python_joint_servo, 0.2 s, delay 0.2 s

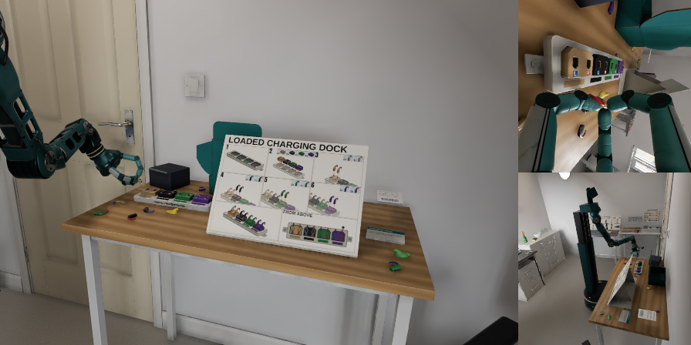R joints -21 20 86 -25 -87 111, 546 -11 87, 25 -84 -48, -36 -54 76, 8, tips 0 -13 136, 11 6 136, -9 5 136. Torso joints 691. Base. Camera -416 -767 446, 91 31 -27, 33 -94 3
arm.servo_j([-0.361, 0.343, 1.498, -0.439, -1.519, 1.940])
arm.gripper.move(0.008)
arm.move_thumb(0.000, -0.013, 0.136)
arm.move_index(0.011, 0.006, 0.136)
arm.move_middle(-0.009, 0.005, 0.136)
torso.move(0.691)
base.move(0.000, 0.000, 0.000)

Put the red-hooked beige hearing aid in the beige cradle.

arm.servo_j([-0.250, 0.499, 1.334, -0.395, -1.413, 2.410])
arm.gripper.move(0.000)
arm.move_thumb(0.000, -0.010, 0.134)
arm.move_index(0.008, 0.002, 0.133)
arm.move_middle(-0.006, 0.006, 0.135)
